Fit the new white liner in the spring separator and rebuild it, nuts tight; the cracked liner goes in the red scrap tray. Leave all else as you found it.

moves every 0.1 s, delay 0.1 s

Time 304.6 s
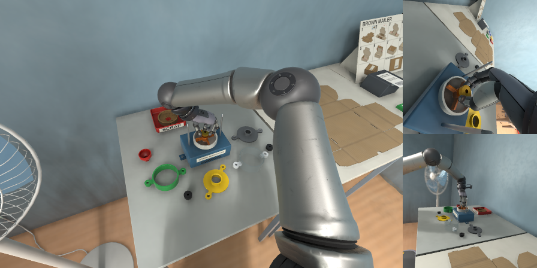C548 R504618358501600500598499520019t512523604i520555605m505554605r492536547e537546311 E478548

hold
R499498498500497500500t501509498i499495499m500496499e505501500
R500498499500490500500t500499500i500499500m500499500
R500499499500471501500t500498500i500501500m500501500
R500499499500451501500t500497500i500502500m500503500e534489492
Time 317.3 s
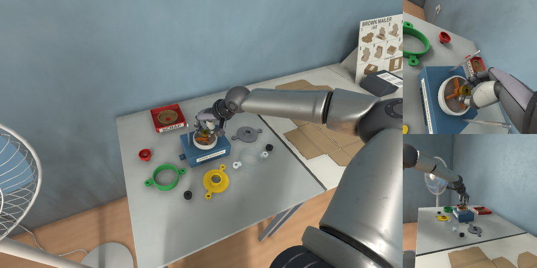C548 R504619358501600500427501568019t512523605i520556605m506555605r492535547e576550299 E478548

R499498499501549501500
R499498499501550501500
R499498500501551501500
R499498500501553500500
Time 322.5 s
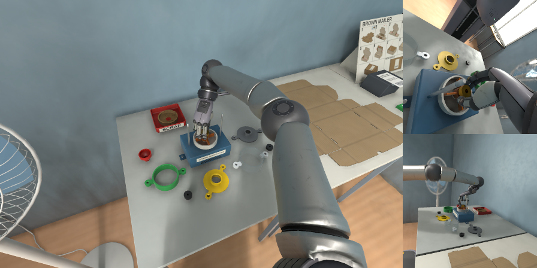C548 R504619358500600500464500407025t513520605i520558605m505558605r492534556e543566316 E478548

Rt500499500i500495500m500494500
Rt500501500i500499500m500499500
Rt501509498i499497499m500497498r500500499
Rt502518495i499494498m499494497r500500497
Rt502522493i498491497m499491496
Rt502520494
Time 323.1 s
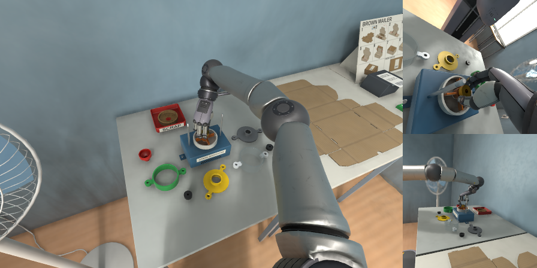C548 R504619358500600500464500407021t512522604i520556605m505555605r492534554e543566316 E478548

R499498499501512500500i498489497m500490496r500500498
R500498499501534500500r500500498
R500498499501556500500r500500498
R500498499500569501500
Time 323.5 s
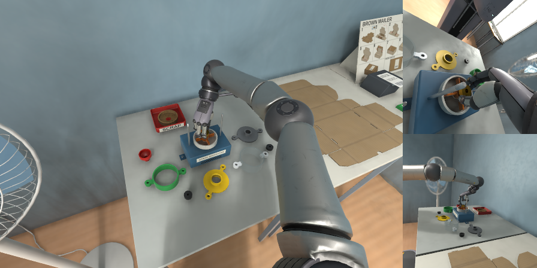C548 R504619358501600501453501412019t512523604i519555605m505555605r492534552e547565316 E478548

R500498499500574501500r500500498
R500498499500574502500e562490470
R500498499501570502500
R500498499501563502500r500501498
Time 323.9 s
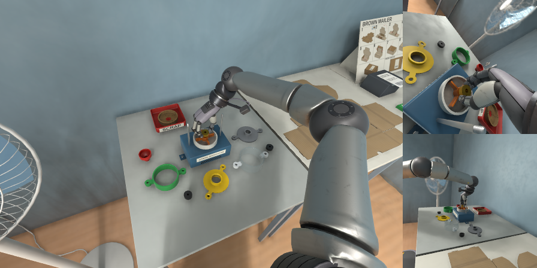C548 R504619358502600501405503470019t512523604i519556605m505555605r492534549e567561309 E478548

R499499499501556502500
R499499499501552502500e515479483
R499498499501550502500
R499498499501548502500r500501499
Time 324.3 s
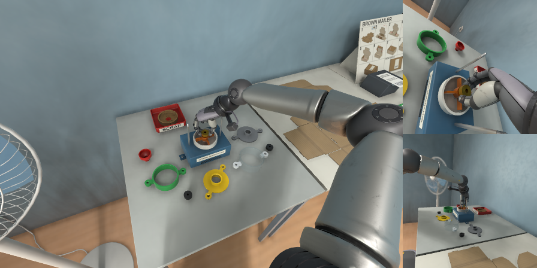C548 R504619358502600500406502535019t512523604i520556606m505555605r492535548e577556301 E478548

R499498498500548501500e485462493
R499499498500547501500
R499499499501548501500e478474501
R499498499501549501500
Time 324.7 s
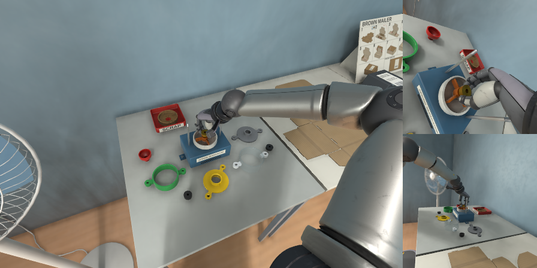C548 R504619358501600500437501578019t511523604i519555605m505555605r492536547e573545299 E478548

R499498499501551501500
R499499499501553500500
R499499500501557500500
R499499500501563500500e449492515
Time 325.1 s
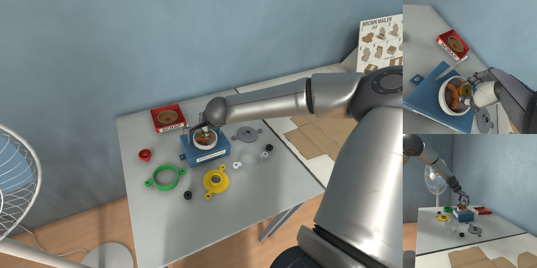C548 R504619358501600500486500599019t511523604i519555606m505555605r492536547e565539300 E478548

R499498500502570500500
R499499499502574500500t504520493r500501500e442504517
R499499499501575500500
R499499499501576500500
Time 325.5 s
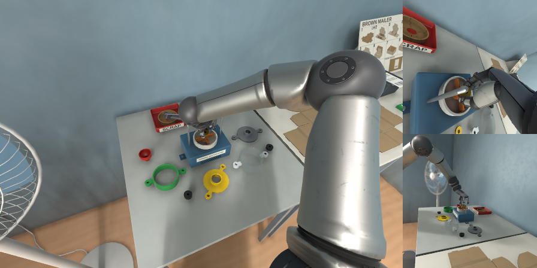C548 R505619358500600501556499583019t511522605i519554605m505554605r492536547e548537306 E478548

R498499499500567500500e458521513
R498499498500546500500
hold
hold
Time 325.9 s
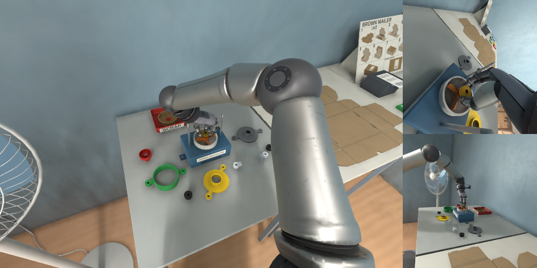C548 R505619358501600501597499523019t511522604i519554605m505554605r492537547e534542310 E478548

hold
hold
hold
hold
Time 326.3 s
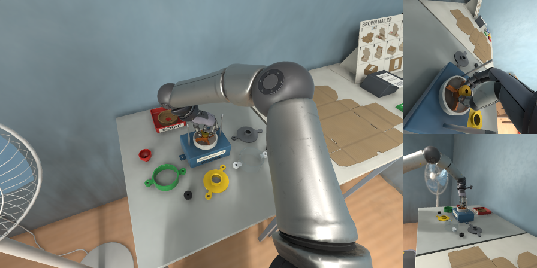C548 R504619358501600501599499516019t512522604i519555605m505554605r492537547e533543310 E478548

R499498500500497500500t503512497i500494498m500494498
R499498500500490500500t500502500i500499500m500499500
R499498500500471500500t500499500i500501500m500501500
R500499500500452500500t500498500i499502500m500502500e529484491
R500499499500436499500t500497500i499503500m500503500
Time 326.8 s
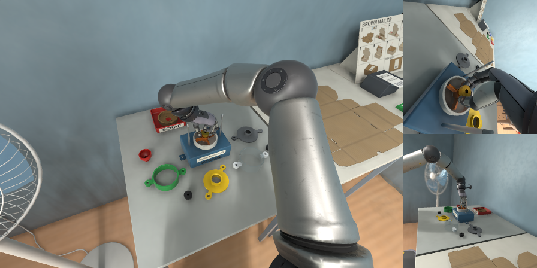C548 R504619358501600501595499532023t512521605i520556606m505556606r492537547e536540309 E478548

R500499498500429499500t500495500i500506500m500506500r500499501e551487486
R499499497499427499500t500495500r500499504
R499499497499428499500r500499504e561502484
R498499498500434499500t501500500r500499504
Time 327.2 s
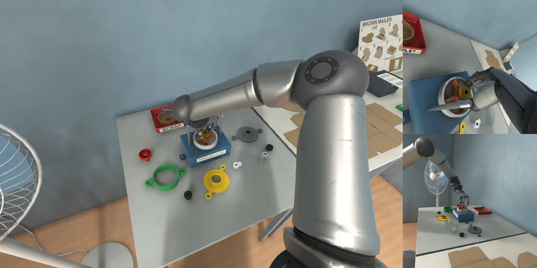C548 R505619358501600501554499584032t512516605i519561606m505561606r492536548e548537305 E478548

R498499498500441500500r500499504
R499499498500447500500r500499504
R499499498500450500500t500501500r500499503
R500499499500451500500e528513492
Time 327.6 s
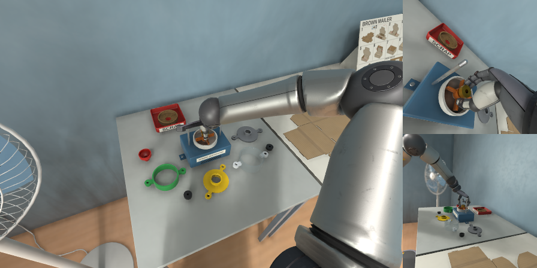C548 R504619358501600500488500599034t513516605i520562606m505562606r492534553e564539301 E478548

R500499500500452500500r500500501
R500499501501452500500r500500501
R499499501501453500500
R499499501501452500500
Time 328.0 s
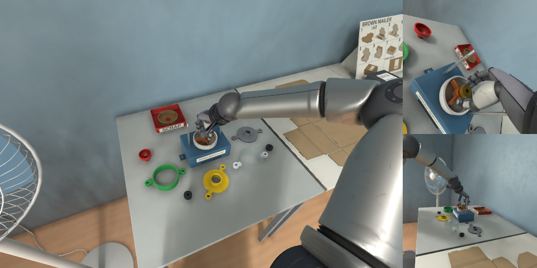C548 R504619358501600499439501579033t513516605i520562606m505562606r492534555e573544299 E478548

R500499500500452500500
R500499499500451500500
R499498499500449500500
R499499499500443500500
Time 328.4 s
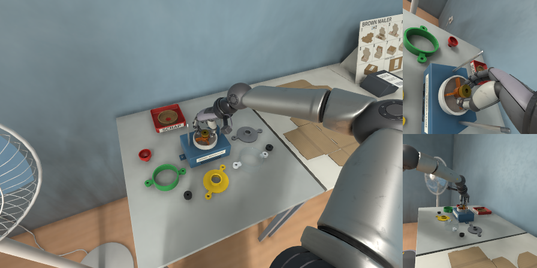C548 R504619358502600500408502538033t513516605i520562606m505562606r492534556e576555301 E478548

R498499499500435501500
R498499499500429501500e453518529
R497499499499426501500
R498499498499426501500
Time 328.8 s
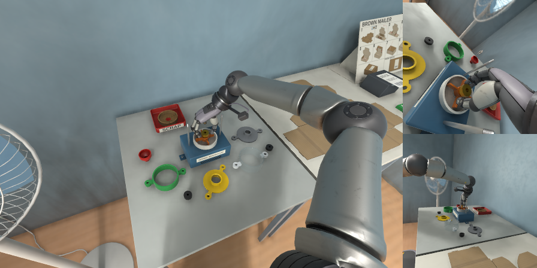C548 R505619358502600501404502472033t513516605i520562606m505562606r492534556e567561308 E478548

R498499498499428500500
R499498498499447500500
R499498498499469500500
hold
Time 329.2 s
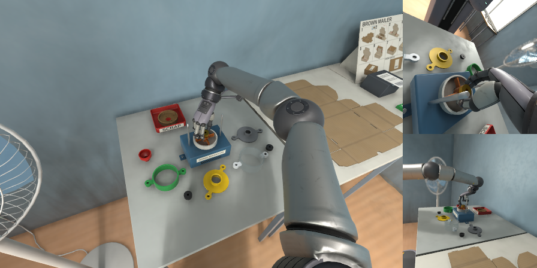C548 R504619358500600501451501413033t513516605i520562606m505562606r492534556e547565315 E478548

hold
hold
hold
Rt500505500i500494500m500494500
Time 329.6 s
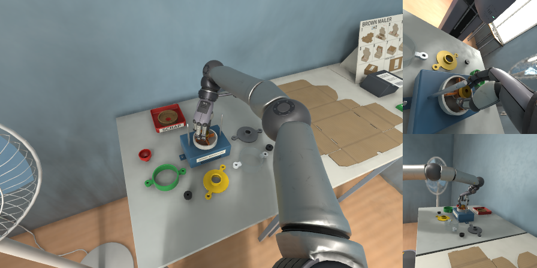C548 R504619358500600500461500408033t513516605i520562606m505562606r492534556e543565316 E478548

hold
Rt500505500i500494500m500494500
Rt500505500i500494500m500494500
Rt500499500i500498500m500494500
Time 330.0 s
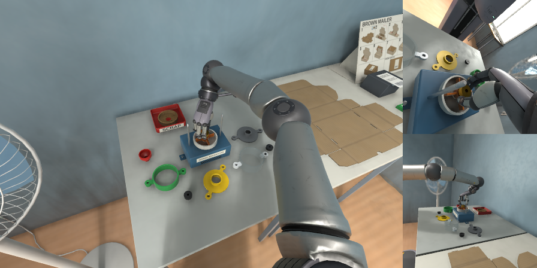C548 R504619358501600500460500408023t513520605i520557606m505556606r492534556e543565316 E478548

Rt500503499i500497499m500497499
R500499499t501512497i499494498m500495497r500500498
Rt501516495i499492497m500494496
R500499499501510500500t501515496r500500497
R501498499501532500500t502515496i499492498m500493497
R501498499501554500500r500500498e556493486
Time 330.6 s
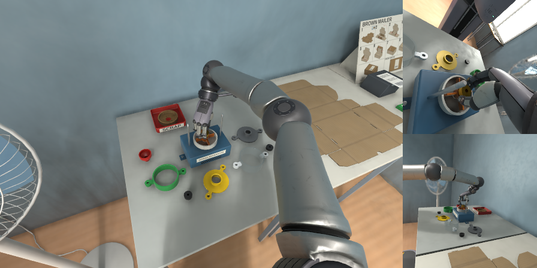C548 R504619358501600500459500409020t512522604i520555605m505555605r492534554e544565316 E478548

R501498499501568501500t503515496i499491498m499492497r500500498
R501498499500574501500t503517495i499490497m499490496r500500498
R500498499500575502500t503518495i498489497m499489496r500500498
R500498499500571502500t504519494i498488496r500500498
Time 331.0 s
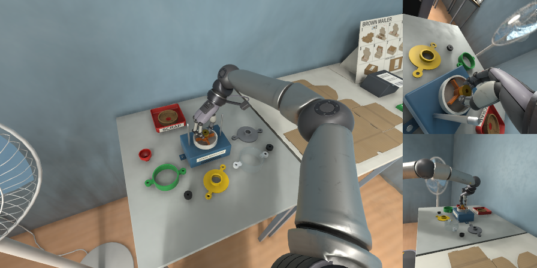C548 R505619358502600501412502452019t512523604i521555606m505555605r492534551e562562311 E478548

R499498498501564502500r500500498
R499499498501557502500r500501498e525483478
R499499499501553502500
R499498499501550502500
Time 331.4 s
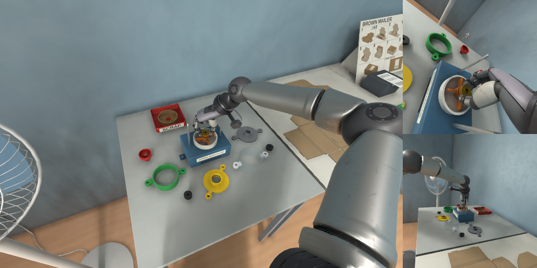C548 R505619358502600500403502524019t512523604i521555605m504555605r492534549e576556302 E478548

R499498499501547502500
R499498498501545501500r500501499
R499498498500544501500
R500499498500545501500
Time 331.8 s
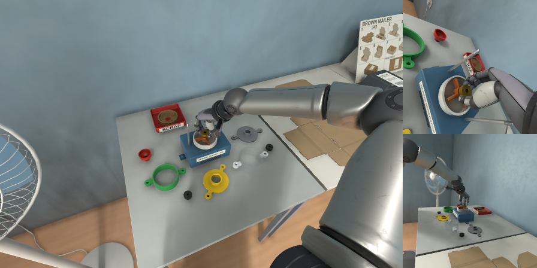C548 R504619358501600501429501570019t512523604i521555605m504554605r492535548e573545299 E478548

R500498499501547501500
R500498499501549501500
R499498499501554501500
R499499499501560500500
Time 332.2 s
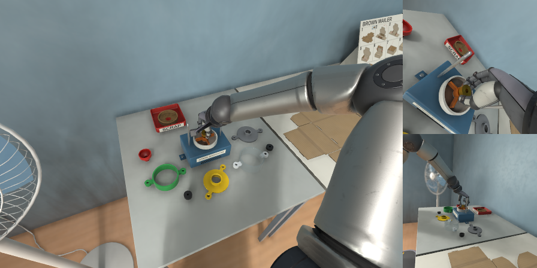C548 R505619358501600500471500596019t512523604i521555605m504554605r492536547e563534298 E478548

R499499500501566500500
R499499500502571500500e443500515
R499499500502574500500
R499499499501575500500
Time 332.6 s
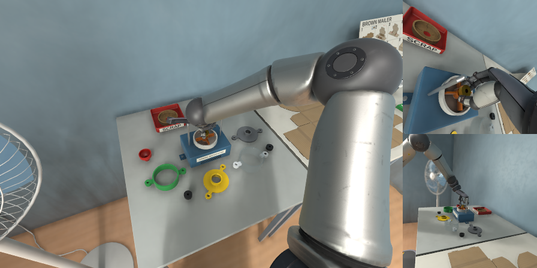C548 R505619358500600500539500592019t513522604i521554605m504553605r492536547e547532302 E478548

R499499499501575500500m501492497e453522515
R499499499500573501500
R499499498500555501500
Rt505521494
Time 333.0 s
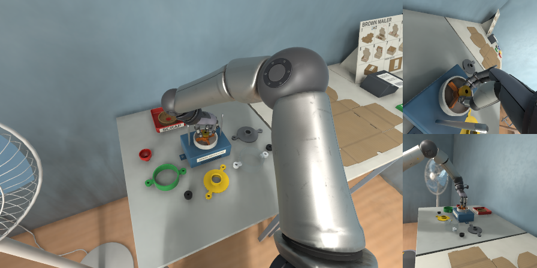C548 R505619358501600501594499533019t512522604i521553605m505553605r492536547e532537307 E478548

R499499499500513500500
hold
Rt506521493i497490497
hold
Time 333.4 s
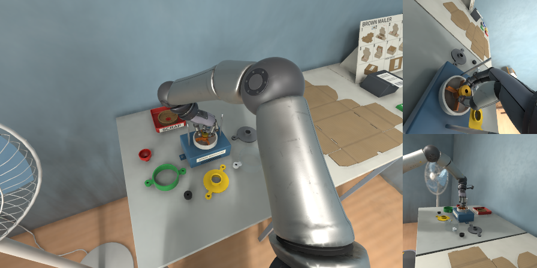C548 R505619358501600501600499506019t512522604i521554605m506554606r492536547e528541308 E478548

R499499500500499500500t503512497i498494498m500495498
R499499500500496500500t499501500i501499500m500499500
R499499500500483500500t499498500i501501500m500501500e509493497
R500499500500462500500t499497500i501502500m500502500
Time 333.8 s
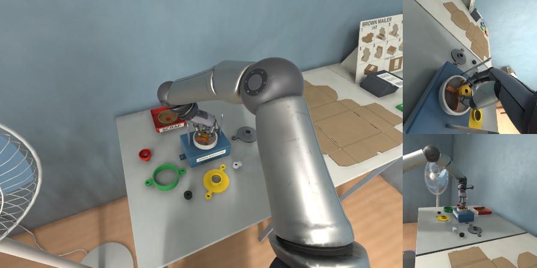C548 R504619358501600500600499508021t513521605i521555606m505555606r492536547e528540308 E478548

R500499500500443500500t500497500i500503500m500503500e532478489
R500499499500431499500t500494500i500506500m500507500r500499502
R499499498500426499500i499505500m500506500r500499504e550481485
R499499497499424499500t500498500r500499504
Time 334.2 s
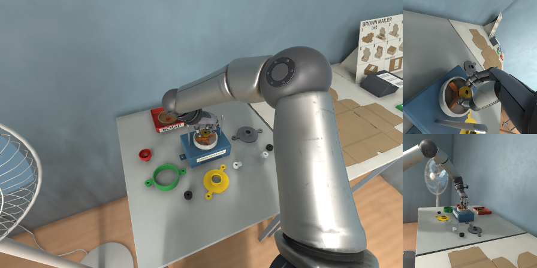C548 R505619358500600501584499555028t512518605i521559606m505558606r492536547e535535305 E478548

R498499497499427499500t500501500r500499505
R498499497500433500500r500499504e556503487
R498499498500439500500r500499504
R499499498500444500500r500500502
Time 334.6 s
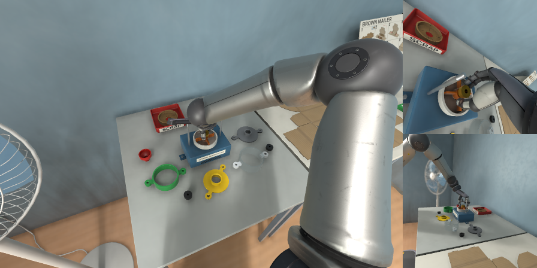C548 R505619358501600500517500598034t512516605i520562606m506563606r492534553e552532301 E478548

R499499499500449499500
R499499499500453500500
R499499500501456500500e526517498
R499499500501457500500e534534502
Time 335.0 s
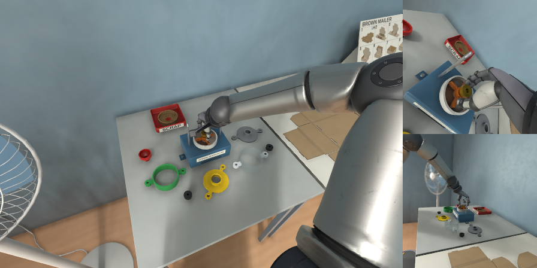C548 R504619358501600499459501591033t512516605i520562606m506563606r492534555e564534298 E478548

R500499501501457500500
R500499501501455500500
R501499500500453500500
R500498499500450500500
